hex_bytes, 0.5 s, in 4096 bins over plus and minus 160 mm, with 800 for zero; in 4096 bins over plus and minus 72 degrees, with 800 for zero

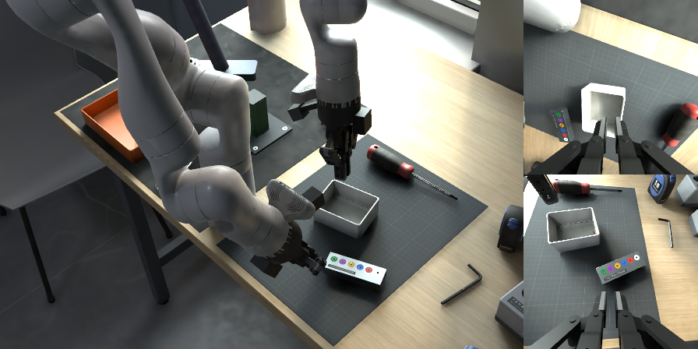R 12 902 696, 45 85 29, 64 -8 -76, 11. L 78 880 891, 3 98 -20, 48 16 86, 11. Camera 981, -6 71 71, 100 8 0

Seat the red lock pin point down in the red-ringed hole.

74A84571D7BD93F8CBDF06776EC91175988F867E02
